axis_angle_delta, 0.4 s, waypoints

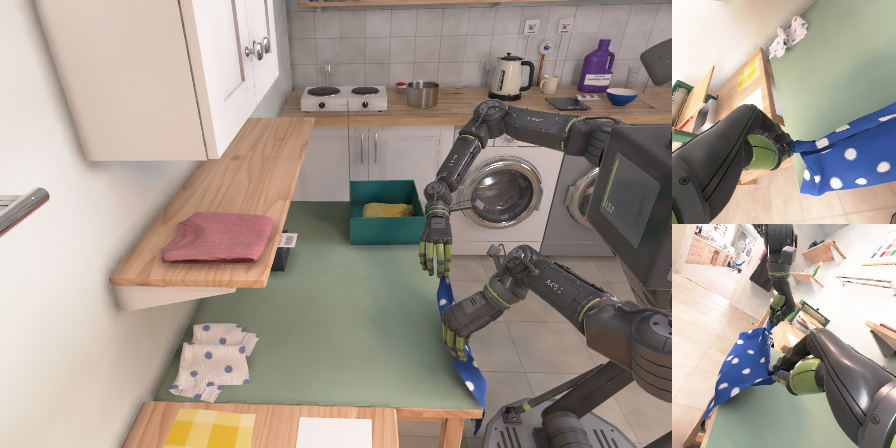R 446 -55 949, 1 50 -86, 17 85 50, 0, tips 16 42 124, 23 52 126, 8 49 125, -13 46 122, -28 49 109. L 450 179 936, 0 5 -100, -99 -14 0, 0, tips 16 -43 124, 22 -53 127, 5 -43 124, -12 -47 122, -28 -49 110. Base. Camera 648 851 1625, 6 -86 -51, -100 -5 -3

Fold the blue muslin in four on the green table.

right position: 1.6 -1.9 0.0; rotation: 0.19 0.16 -0.97 0.5; thumb: 0.5 3.6 -2.2; index: -0.5 -2.5 -1.2; middle: -0.3 -1.0 -0.6; ring: 0.0 0.0 0.0; little: 0.0 0.0 0.0
left position: 1.4 -2.0 0.0; rotation: -0.40 0.17 -0.90 2.0; thumb: 0.4 -3.7 -2.1; index: -0.3 2.5 -1.2; middle: 0.0 0.7 -0.5; ring: 0.0 0.0 0.0; little: 0.0 -0.1 0.0
base: 0.0 0.0 0.0
